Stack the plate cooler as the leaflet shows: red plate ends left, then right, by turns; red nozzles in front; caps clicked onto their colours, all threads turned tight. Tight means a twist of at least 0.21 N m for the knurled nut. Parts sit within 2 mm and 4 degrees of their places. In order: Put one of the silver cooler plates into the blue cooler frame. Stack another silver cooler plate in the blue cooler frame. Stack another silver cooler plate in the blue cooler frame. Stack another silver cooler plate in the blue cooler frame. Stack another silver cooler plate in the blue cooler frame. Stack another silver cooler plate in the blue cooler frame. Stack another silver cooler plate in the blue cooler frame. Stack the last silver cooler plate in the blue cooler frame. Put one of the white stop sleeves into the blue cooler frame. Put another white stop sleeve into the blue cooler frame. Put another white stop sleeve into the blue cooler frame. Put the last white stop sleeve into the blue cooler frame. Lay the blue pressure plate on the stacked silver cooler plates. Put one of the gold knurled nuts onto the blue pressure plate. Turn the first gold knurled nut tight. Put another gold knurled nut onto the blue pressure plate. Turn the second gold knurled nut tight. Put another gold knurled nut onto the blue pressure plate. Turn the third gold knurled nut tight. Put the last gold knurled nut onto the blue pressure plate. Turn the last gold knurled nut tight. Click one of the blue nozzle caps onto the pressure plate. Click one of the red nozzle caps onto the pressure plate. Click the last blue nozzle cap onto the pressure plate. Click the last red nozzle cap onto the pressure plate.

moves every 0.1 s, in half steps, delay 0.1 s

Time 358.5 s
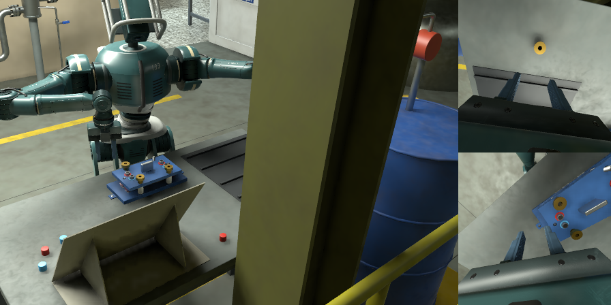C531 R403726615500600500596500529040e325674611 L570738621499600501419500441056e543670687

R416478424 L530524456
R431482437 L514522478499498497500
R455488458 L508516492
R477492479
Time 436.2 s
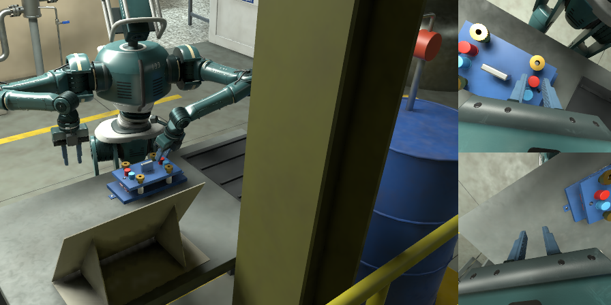C531 R385721598500600500591500542032e313674621 L451736645466591525560500580031e532666671

L552454510494500493500
L583472515492500488500e540472563
L612480519489500484500e547474586
L628482521487500481540
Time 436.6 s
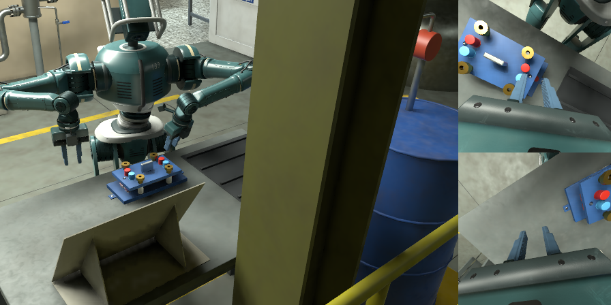C531 R385721598500600500591500542032e313675621 L469726648474595519559500581031e540660685

L635482522487500479540
L636482523487500479540
L638482524485502478538e529510613
L634482524487502479500e518510604
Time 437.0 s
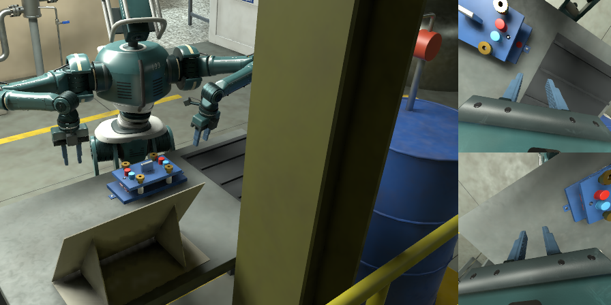C531 R385721598500600500591500542032e313675621 L498722653488599508559501581060e548661710

L618484519488500482500
L592488514491500485500
L561492509494500489500
L533496504
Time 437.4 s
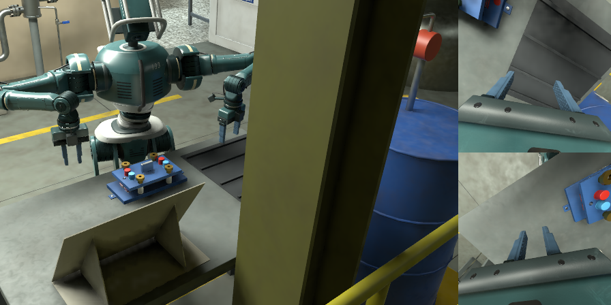C531 R385721598500600500591500542032e313675621 L518719656498600501559500580080e550664725

L513498501
L504500500501500498500
hold
hold
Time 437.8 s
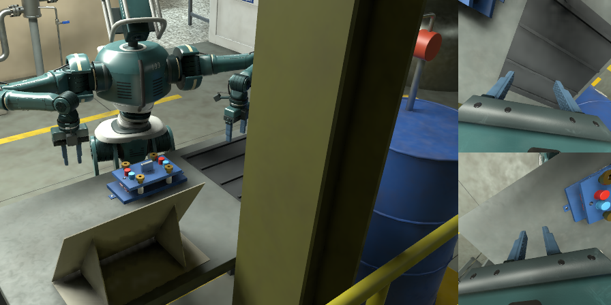C531 R385721598500600500591500542032e313675621 L520719657500600500559500580080e550665726

hold
hold
hold
hold
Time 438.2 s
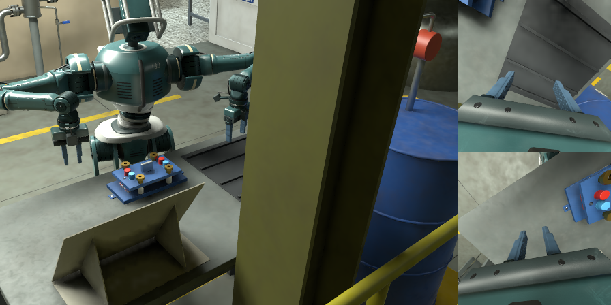C531 R385721598500600500591500542032e313675621 L520719657500600501559499580080e550665726

hold
hold
hold
hold
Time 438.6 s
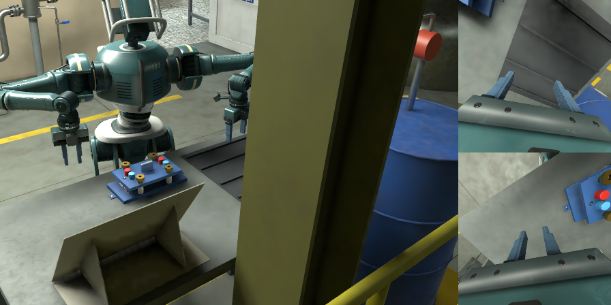C531 R385721598500600500591500542032e313675621 L520719657500600501559499580080e550665726

done
